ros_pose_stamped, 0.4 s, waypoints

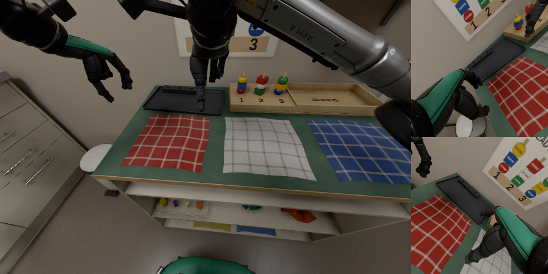R 522 55 179, 1 5 -100, 99 13 1, 96, tips 15 -12 123, 24 106 124, 6 106 125, -10 40 67, -21 39 59. L 527 283 177, -1 -5 -100, -99 16 0, 52, tips 15 -13 124, 24 -80 125, 6 -80 125, -10 -41 66, -21 -39 60. Base. Head 6 31. Camera 204 9 356, 68 8 -73, 9 -100 -3
right_pose: {position: {x: 0.5216, y: 0.0547, z: 0.1792}, orientation: {x: -0.661, y: -0.750, z: -0.022, w: 0.015}}
right_gripper: {position: 0.0960}
right_thumb: {thumb_x: 0.0152, thumb_y: -0.0122, thumb_z: 0.1229}
right_index: {index_x: 0.0237, index_y: 0.1057, index_z: 0.1242}
right_middle: {middle_x: 0.0061, middle_y: 0.1062, middle_z: 0.1254}
right_ring: {ring_x: -0.0098, ring_y: 0.0400, ring_z: 0.0665}
right_little: {little_x: -0.0210, little_y: 0.0387, little_z: 0.0594}
left_pose: {position: {x: 0.5268, y: 0.2835, z: 0.1769}, orientation: {x: 0.650, y: -0.760, z: 0.018, w: 0.020}}
left_gripper: {position: 0.0518}
left_thumb: {thumb_x: 0.0150, thumb_y: -0.0134, thumb_z: 0.1243}
left_index: {index_x: 0.0240, index_y: -0.0800, index_z: 0.1253}
left_middle: {middle_x: 0.0062, middle_y: -0.0804, middle_z: 0.1254}
left_ring: {ring_x: -0.0097, ring_y: -0.0406, ring_z: 0.0658}
left_little: {little_x: -0.0210, little_y: -0.0391, little_z: 0.0600}
base: {forward: 0.0000, left: 0.0000, turn_left: 0.000}
head: {pan: 0.099, tilt: 0.549}

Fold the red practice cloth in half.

right_pose: {position: {x: 0.5215, y: 0.0559, z: 0.1592}, orientation: {x: -0.661, y: -0.750, z: -0.022, w: 0.015}}
right_gripper: {position: 0.0711}
right_thumb: {thumb_x: 0.0153, thumb_y: 0.0071, thumb_z: 0.1241}
right_index: {index_x: 0.0236, index_y: 0.0882, index_z: 0.1254}
right_middle: {middle_x: 0.0061, middle_y: 0.0924, middle_z: 0.1254}
right_ring: {ring_x: -0.0098, ring_y: 0.0400, ring_z: 0.0663}
right_little: {little_x: -0.0208, little_y: 0.0387, little_z: 0.0594}
left_pose: {position: {x: 0.5266, y: 0.2822, z: 0.1566}, orientation: {x: 0.650, y: -0.760, z: 0.018, w: 0.020}}
left_gripper: {position: 0.0520}
left_thumb: {thumb_x: 0.0151, thumb_y: -0.0131, thumb_z: 0.1243}
left_index: {index_x: 0.0240, index_y: -0.0801, index_z: 0.1253}
left_middle: {middle_x: 0.0062, middle_y: -0.0799, middle_z: 0.1254}
left_ring: {ring_x: -0.0097, ring_y: -0.0406, ring_z: 0.0659}
left_little: {little_x: -0.0207, little_y: -0.0391, little_z: 0.0600}
base: {forward: -0.0003, left: 0.0003, turn_left: 0.001}
